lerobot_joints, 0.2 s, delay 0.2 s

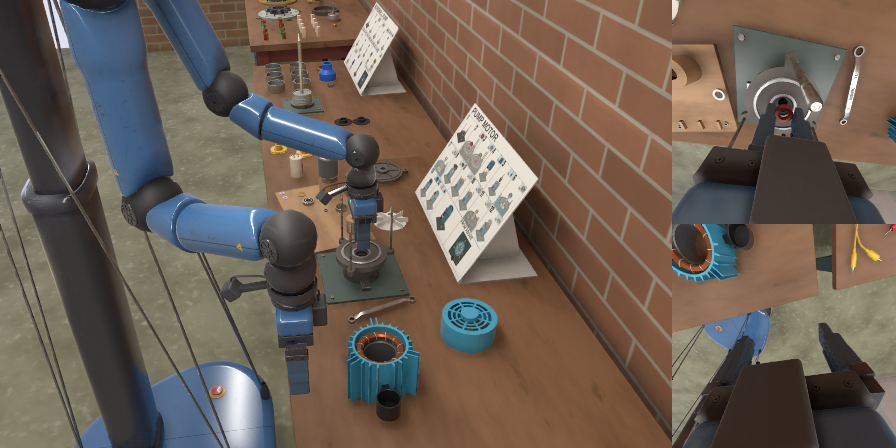R joints 48 -2 110 0 -108 -45, 306 -468 225, 0 0 -100, -6 -100 0, 94. L joints -27 19 61 1 -79 27, 488 3 101, 0 -1 -100, 0 -100 1, 26. Torso joints 845. Base. Camera 284 -1138 906, 11 83 -55, 99 -14 -2
{"right_j1.pos": 48.1, "right_j2.pos": -1.8, "right_j3.pos": 109.8, "right_j4.pos": 0.1, "right_j5.pos": -108.0, "right_j6.pos": -44.9, "right_grip.pos": 100, "left_j1.pos": -27.2, "left_j2.pos": 19.0, "left_j3.pos": 60.6, "left_j4.pos": 0.6, "left_j5.pos": -79.2, "left_j6.pos": 27.2, "left_grip.pos": 27, "t1.pos": 845.0, "forward.pos": 0.0, "left.pos": 0.0, "turn_left.pos": 0.0}

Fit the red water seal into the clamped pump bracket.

{"right_j1.pos": 48.1, "right_j2.pos": -1.8, "right_j3.pos": 109.8, "right_j4.pos": 0.1, "right_j5.pos": -108.0, "right_j6.pos": -44.9, "right_grip.pos": 100, "left_j1.pos": -27.4, "left_j2.pos": 20.0, "left_j3.pos": 55.7, "left_j4.pos": 0.6, "left_j5.pos": -75.8, "left_j6.pos": 27.3, "left_grip.pos": 24, "t1.pos": 845.0, "forward.pos": 0.1, "left.pos": -0.1, "turn_left.pos": 0.0}
